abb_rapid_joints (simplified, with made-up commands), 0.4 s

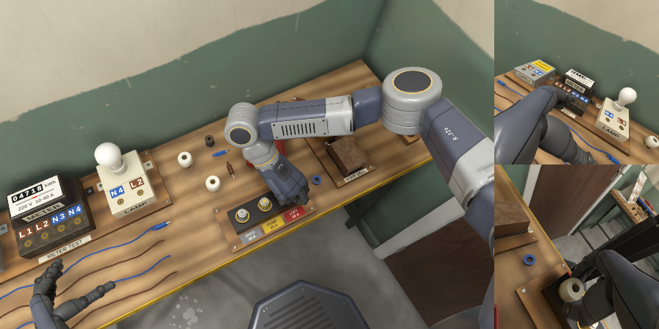R joints 7 73 -97 64 97 -107 -145, 402 -62 81, 1 0 -100, -90 -44 -1, 41, tips 15 19 124, 23 74 125, 6 75 125, -10 40 66, -21 39 59. L joints -59 -8 120 110 60 -78 12, 401 402 171, 56 -60 -57, -73 -69 0, 96, tips 15 12 123, 21 -106 124, 4 -106 125, -13 -107 122, -28 -104 102. Torso joints 680. Base. Camera 169 142 854, 39 -17 -90, -45 -89 -2
T_ROB_R: MoveAbsJ [6.6,72.8,-96.6,64.2,97.1,-107.3,-145.0], v10, fine, tool0;
T_ROB_R: g_MoveTo 41.1;
T_ROB_R: Set_thumb [14.7,18.6,124.4];
T_ROB_R: Set_index [23.3,74.5,125.3];
T_ROB_R: Set_middle [6.4,74.9,125.0];
T_ROB_R: Set_ring [-9.5,40.2,65.5];
T_ROB_R: Set_little [-21.5,38.7,59.3];
T_ROB_L: MoveAbsJ [-59.3,-7.6,119.9,109.8,60.3,-78.4,11.5], v10, fine, tool0;
T_ROB_L: g_MoveTo 96.0;
T_ROB_L: Set_thumb [15.0,12.0,123.1];
T_ROB_L: Set_index [21.1,-105.7,124.2];
T_ROB_L: Set_middle [4.0,-106.2,125.3];
T_ROB_L: Set_ring [-12.6,-106.9,121.5];
T_ROB_L: Set_little [-28.1,-104.4,102.2];
Set_torso [679.9];
Set_base [0.0,0.0,0.0];

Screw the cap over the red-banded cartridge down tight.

T_ROB_R: MoveAbsJ [4.3,76.1,-101.8,64.7,98.8,-106.4,-151.8], v60, fine, tool0;
T_ROB_R: g_MoveTo 31.3;
T_ROB_R: Set_thumb [14.8,26.0,124.4];
T_ROB_R: Set_index [23.4,73.9,125.4];
T_ROB_R: Set_middle [6.5,72.7,125.6];
T_ROB_R: Set_ring [-9.5,40.3,65.1];
T_ROB_R: Set_little [-21.3,38.7,59.3];
T_ROB_L: MoveAbsJ [-59.5,-8.0,119.8,109.8,60.4,-78.3,12.0], v10, fine, tool0;
Set_torso [678.6];
